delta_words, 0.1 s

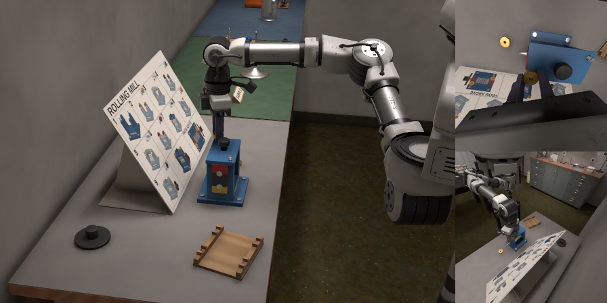R -19 639 1235, 1 100 1, 20 0 -98, 27. Base. Camera 788, 1 49 87, 100 -1 0

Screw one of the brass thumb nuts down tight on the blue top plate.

R left 1 up 1 near 1 cw 6 open 15 B500500500
